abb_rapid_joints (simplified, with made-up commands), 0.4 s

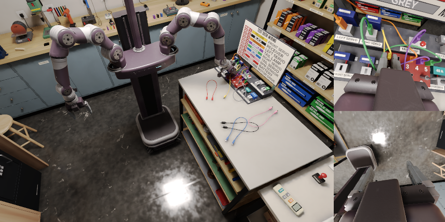R joints 60 26 29 102 0 23 -60, 238 -499 121, 0 0 -100, 0 -100 0, 94. L joints 58 42 45 81 41 -35 -11, 252 647 54, 0 70 -71, 100 0 0, 16. Torso joints 775. Base. Camera 1115 -183 978, -61 17 -78, 36 93 -8
T_ROB_R: MoveAbsJ [60.2,26.4,29.4,101.6,0.0,22.7,-60.2], v10, fine, tool0;
T_ROB_R: g_MoveTo 94.0;
T_ROB_L: MoveAbsJ [57.8,42.0,44.6,81.3,40.7,-34.6,-11.0], v10, fine, tool0;
T_ROB_L: g_MoveTo 15.7;
Set_torso [775.0];
Set_base [0.0,0.0,0.0];

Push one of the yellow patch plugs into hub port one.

T_ROB_R: MoveAbsJ [60.2,26.5,29.4,101.5,0.0,22.7,-60.2], v10, fine, tool0;
T_ROB_L: MoveAbsJ [55.8,34.0,45.8,88.7,42.4,-35.4,-10.7], v100, fine, tool0;
